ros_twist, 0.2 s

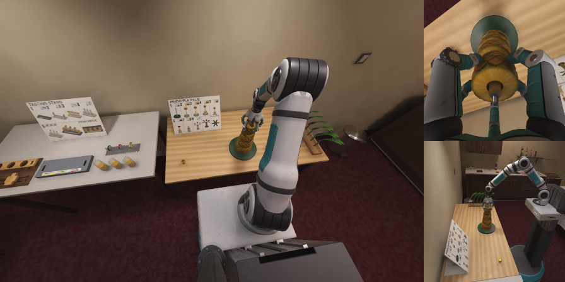R 579 -168 1051, 0 0 -100, 99 16 0, 74, tips 0 -46 146, 45 -15 146, 27 36 146, -26 36 146, -43 -14 146. Base. Camera 14 175 1786, 55 -8 -83, -14 -99 0

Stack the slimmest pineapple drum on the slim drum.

twist: {linear: {x: -0.001, y: 0.003, z: -0.052}, angular: {x: 0.00, y: 0.00, z: 0.00}}
gripper: {position: 0.059}
thumb: {thumb_x: 0.000, thumb_y: 0.000, thumb_z: 0.000}
index: {index_x: 0.000, index_y: 0.000, index_z: 0.000}
middle: {middle_x: 0.000, middle_y: 0.000, middle_z: 0.000}
ring: {ring_x: 0.000, ring_y: 0.000, ring_z: 0.000}
little: {little_x: 0.000, little_y: 0.000, little_z: 0.000}
cmd_vel: {linear: {x: 0.000, y: 0.000}, angular: {z: 0.00}}
